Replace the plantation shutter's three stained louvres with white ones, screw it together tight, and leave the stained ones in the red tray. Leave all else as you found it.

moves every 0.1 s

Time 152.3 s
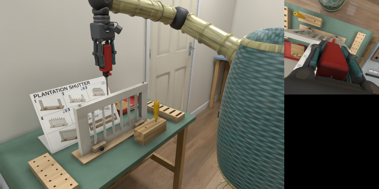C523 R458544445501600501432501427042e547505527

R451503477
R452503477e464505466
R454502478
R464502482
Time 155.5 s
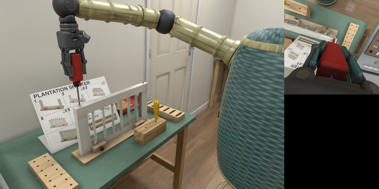C523 R432550434500600501432500427042e526509507

hold
hold
hold
hold
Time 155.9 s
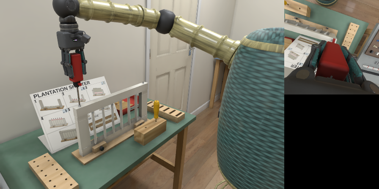C523 R433550434500600501432500427042e526509507

hold
hold
R499506500
hold
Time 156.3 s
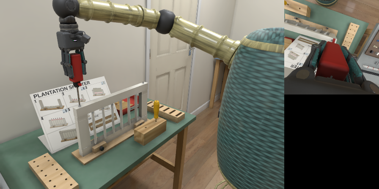C523 R432550434500600501432500427042e526509507

R500506500
R500506499
hold
hold
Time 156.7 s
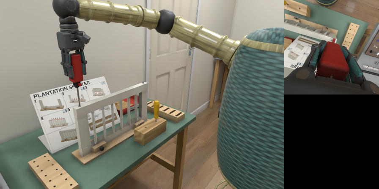C523 R432550434500600501432500427042e526509507

R500506500
R500506500
hold
hold
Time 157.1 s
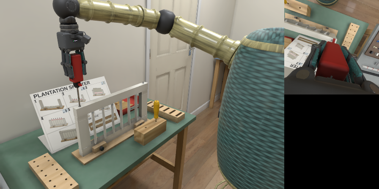C523 R433550434499600501433501425042e526509507

hold
hold
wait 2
R499493500
R500480501500503499500
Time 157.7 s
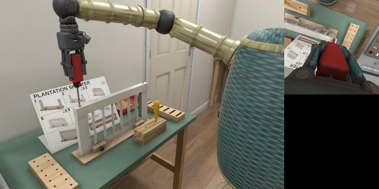C523 R432550434500600501433501426042e526509507

R506472507500503499500
R515466516500503500500
R528467528
R534492534
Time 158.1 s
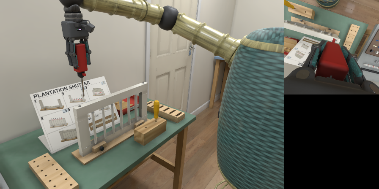C523 R439541440500600501431501428042e532504512

R532503539
R533502539e533507536
R536499537
R537498538
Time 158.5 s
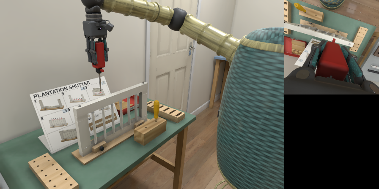C523 R453542457500600501431501428042e547506528

R535500539
R535500539e544497528
R536499538e547490524
R536498538
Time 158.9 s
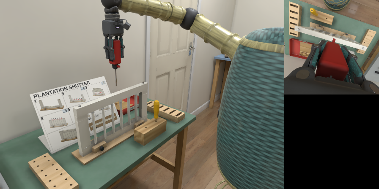C523 R469542474501600501431501428042e567505540

R535499538
R534501539
R535500538
R535499537
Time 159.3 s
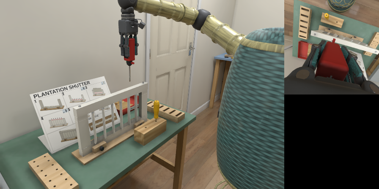C523 R485542491501600500431501427042e586508549

R534501536
R532504535e540515515
R524507527
R516508517
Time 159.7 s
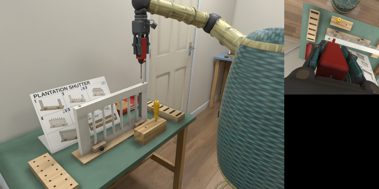C523 R498544505500600500431500427042e603513555

R507504507
hold
hold
hold
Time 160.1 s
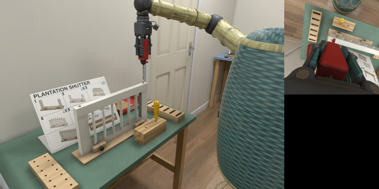C523 R500545507501600501431501427042e606514556

R500504499
R499509498501500500500
R499510498
R499508498
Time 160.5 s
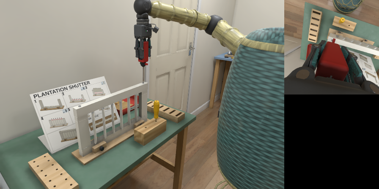C523 R500549507501600502431502427042e605515556

R500507499
R500507499
R500507500
hold
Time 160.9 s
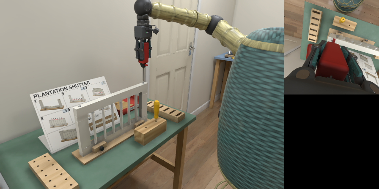C523 R500549507501600502431502427042e606515556

hold
R500508500
hold
hold
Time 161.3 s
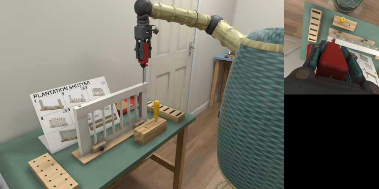C523 R500549507501600502431502427042e606515556

hold
hold
hold
hold
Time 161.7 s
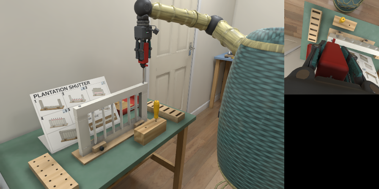C523 R500550507501600502431502427042e606515556

R499507500
hold
R500507500
R500507500
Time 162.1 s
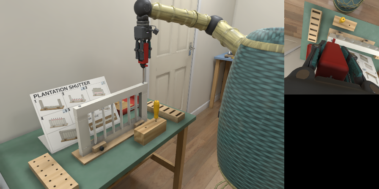C523 R500550507501600502431502427042e606515556

hold
hold
hold
hold
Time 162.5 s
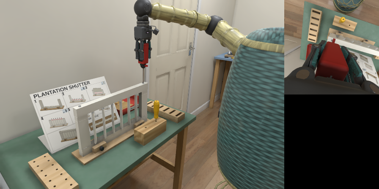C523 R500550507501600502431502427042e606516556

hold
R499506500
R500506500
R500506500
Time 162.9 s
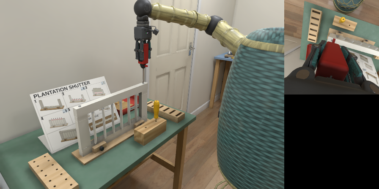C523 R500550507501600502431502427042e606516556

hold
hold
R500506500
hold
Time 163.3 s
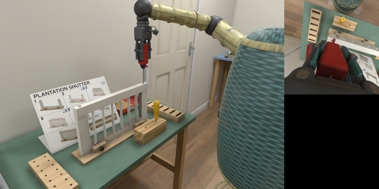C523 R500551507501600502431502427042e606516556

hold
R499506500500501499500
hold
hold
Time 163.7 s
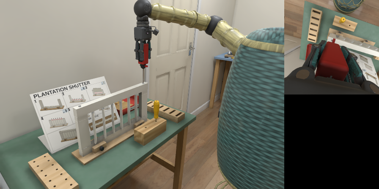C523 R500551507501600502432502427042e605516556

R500506500
hold
hold
hold
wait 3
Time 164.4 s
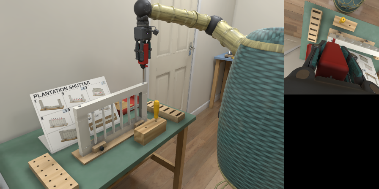C523 R500551507501600502432502427042e605516556

R500493500
R499480499499503499500
R498472489
R497467474e488475490
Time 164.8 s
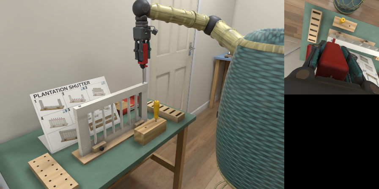C523 R499549506503600502431503427042e604515556

R494466454e482465485
R492487444
R494510446
R502520454
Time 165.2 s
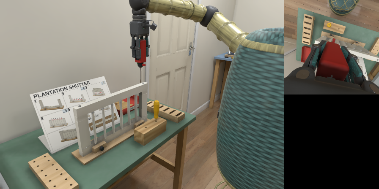C523 R496545483502600502430503429042e595503550

R513526458
R516532460
R512541468
R508548480e489519504
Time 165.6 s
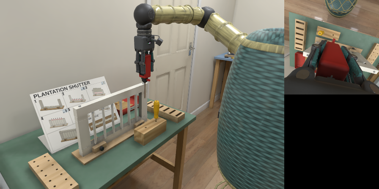C523 R502560467502600502430503429042e589504549

R506553491
R504554497
R501553499
R501550499
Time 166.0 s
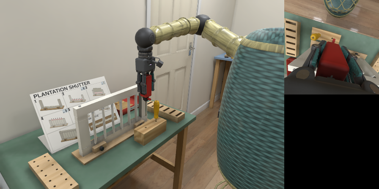C523 R503584466502600501430503429042e585514551

R501540500e495521504
R501527500e496517503
R501512500
R500503499
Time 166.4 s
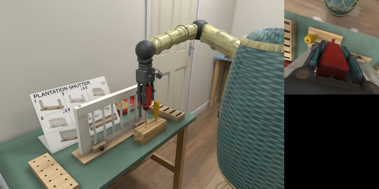C523 R503594466502600501430502428042e583521552

hold
hold
R501506500500500501500
R501512500
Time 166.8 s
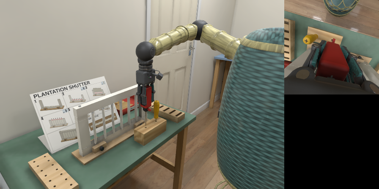C523 R503596466501600501430502428042e583522553

R500513499
R499513499
R499518498
R500523499501500500500
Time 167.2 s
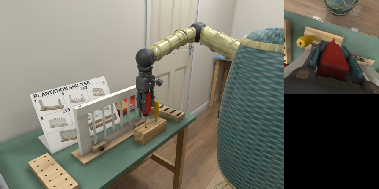C523 R503604466501600501430502428042e582525553

R500524500
R500523500e496515501
R500517500
R500511500
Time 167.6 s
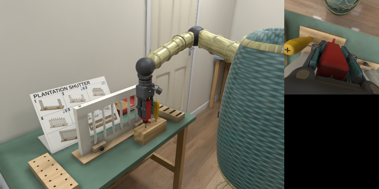C523 R503613466502600501430502428042e580530553

hold
R500500499
hold
hold
R500500500500500500524
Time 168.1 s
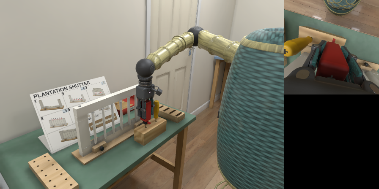C523 R503613466502600502430502428042e579531553

hold
hold
hold
hold
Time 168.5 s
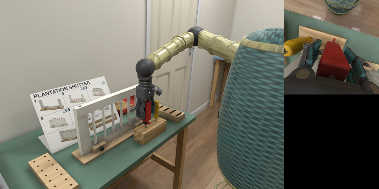C523 R503613466502600502430502428066e579531553

hold
hold
R500488499
R500475500
R500464499
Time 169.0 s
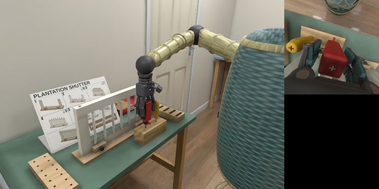C523 R503608466502600502430502428066e580528553

R500457499500500500515
R500453500e508480498
R499453500499500499536
R499455500
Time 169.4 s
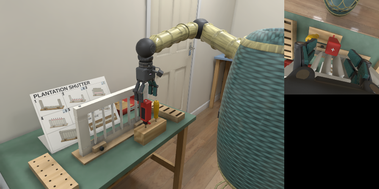C523 R503589466501600501430502428096e584519552

R499458499500500500516
R500468498
R500479499
R500490500
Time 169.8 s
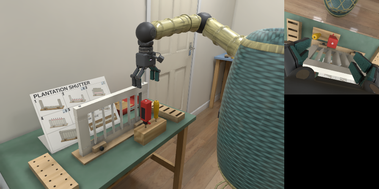C523 R503574466501600502430502428112e586511550

R499497500
hold
R500500500
hold
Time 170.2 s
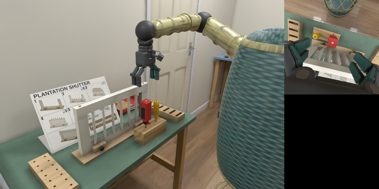C523 R503573466501600501430502428112e586511550

hold
hold
hold
hold
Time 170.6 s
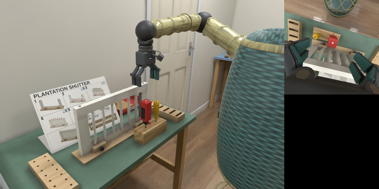C523 R503574466501600501430502428112e586511550

hold
hold
hold
hold
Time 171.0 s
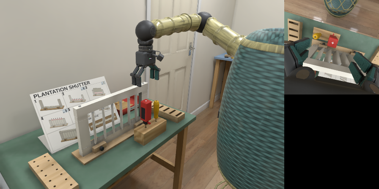C523 R503574466501600501430502428112e586511550

done
